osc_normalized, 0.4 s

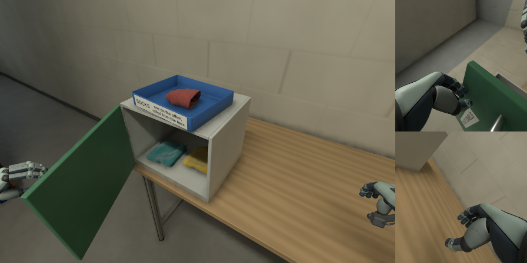R 545 -318 229, 25 -1 -97, 97 0 25, 45, tips 12 10 105, 18 68 105, 3 68 105, -11 69 102. L 314 483 303, 72 -55 -42, -33 26 -91, 13, tips 13 -26 104, 17 -52 105, 3 -52 105, -10 -53 102. Base. Head 17 36. Camera 136 27 672, 78 24 -58, 30 -95 0

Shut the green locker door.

[0.000, -0.002, -0.001, 0.000, 0.000, 0.000, -0.12, 0.000, 0.000, 0.000, 0.000, 0.000, 0.000, 0.000, 0.000, 0.000, 0.000, 0.000, 0.000, 0.077, -0.360, 0.000, 0.000, 0.000, 0.000, 0.66, 0.000, 0.000, 0.000, 0.000, 0.000, 0.000, 0.000, 0.000, 0.000, 0.000, 0.000, 0.000, 0.000, 0.000, 0.000, 0.000, 0.000]
